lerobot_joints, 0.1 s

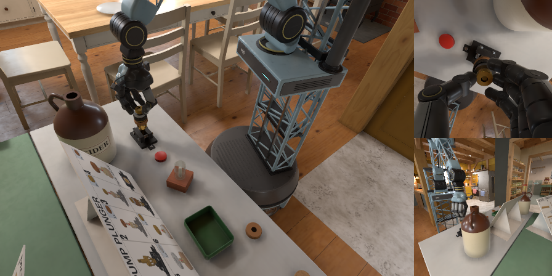R joints -5 31 7 114 -7 35 67, 648 102 163, 0 -1 -100, 63 -77 1, 26, tips 0 -23 175, 30 15 175, 0 26 178, -30 15 175. Torso joints 486. Camera 710 849 767, -29 -63 -72, -94 34 7
{"j1.pos": -4.5, "j2.pos": 31.2, "j3.pos": 6.8, "j4.pos": 113.6, "j5.pos": -6.9, "j6.pos": 35.4, "j7.pos": 66.7, "grip.pos": 17, "thumb_x.pos": 0.0, "thumb_y.pos": -23.1, "thumb_z.pos": 175.2, "index_x.pos": 30.3, "index_y.pos": 14.8, "index_z.pos": 175.1, "middle_x.pos": 0.0, "middle_y.pos": 26.3, "middle_z.pos": 178.4, "ring_x.pos": -30.3, "ring_y.pos": 14.9, "ring_z.pos": 175.1, "t1.pos": 485.8}

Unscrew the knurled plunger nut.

{"j1.pos": 2.0, "j2.pos": 31.9, "j3.pos": 14.6, "j4.pos": 113.4, "j5.pos": -13.3, "j6.pos": 36.4, "j7.pos": 46.0, "grip.pos": 7, "thumb_x.pos": 0.0, "thumb_y.pos": -12.8, "thumb_z.pos": 171.1, "index_x.pos": 30.3, "index_y.pos": 16.9, "index_z.pos": 175.6, "middle_x.pos": 0.0, "middle_y.pos": 14.3, "middle_z.pos": 175.4, "ring_x.pos": -30.3, "ring_y.pos": 17.0, "ring_z.pos": 175.6, "t1.pos": 485.9}
